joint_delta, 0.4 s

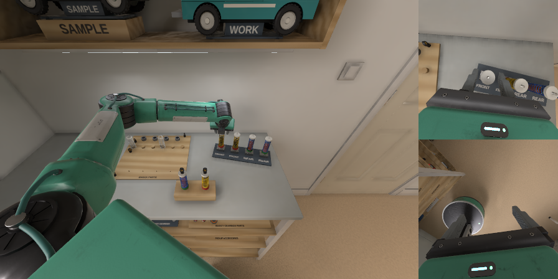R joints 11 78 -16 125 -102 93 -142, 413 -428 145, 0 0 -100, 0 -100 0, 110. L joints 84 47 -95 93 55 -71 -103, 720 317 139, 46 20 -87, 40 -92 0, 47. Torso joints 661. Base. Head 31 41. Camera 127 42 659, 64 38 -66, 51 -86 0

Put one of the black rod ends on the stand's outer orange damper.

R501499500500500501500500 L512502519470554446606500 B500500500 E499500
